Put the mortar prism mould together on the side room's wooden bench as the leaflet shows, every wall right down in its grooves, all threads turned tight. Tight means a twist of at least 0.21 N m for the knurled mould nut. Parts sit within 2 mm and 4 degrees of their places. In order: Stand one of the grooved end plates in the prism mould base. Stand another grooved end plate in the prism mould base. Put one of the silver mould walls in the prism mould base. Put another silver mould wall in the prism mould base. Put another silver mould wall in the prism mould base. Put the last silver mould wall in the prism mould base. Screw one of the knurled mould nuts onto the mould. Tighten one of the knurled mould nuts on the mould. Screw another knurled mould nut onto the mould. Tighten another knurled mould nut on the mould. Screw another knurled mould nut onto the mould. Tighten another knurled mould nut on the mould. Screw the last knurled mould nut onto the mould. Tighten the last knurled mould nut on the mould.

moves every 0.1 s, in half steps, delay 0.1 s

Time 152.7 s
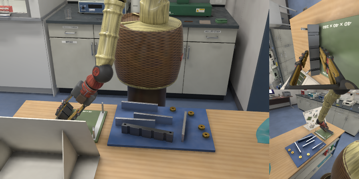C528 R421680517440580506580560493046e485535564

R496500502497500473500
R496500502496500472500
R496500504497500470500
R495500503498500472500
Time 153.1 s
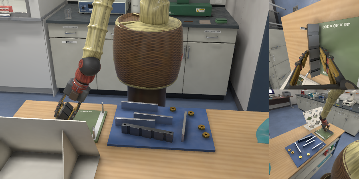C528 R420680516457590504590543492046e477530565

R496500502497500473500
R499502501496500472500
R499502504496500472500
R499500501497500473500
